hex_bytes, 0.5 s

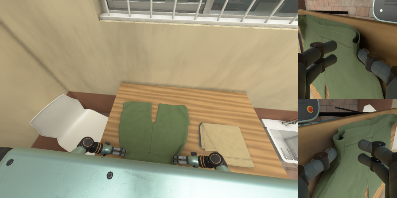R 173 784 62, -76 65 8, -64 -76 7, 31, tips 0 -24 145, 12 23 146, -12 23 146. L -171 783 102, 76 64 -9, -64 77 7, 30, tips 0 24 145, 12 -23 146, -12 -23 147. Base. Camera 831, 0 83 56, 100 0 0

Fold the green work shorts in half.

81A7306EA800800800C1F8008008008008008008008008008288D26DB800800800C22800800800800800800800800800800800800
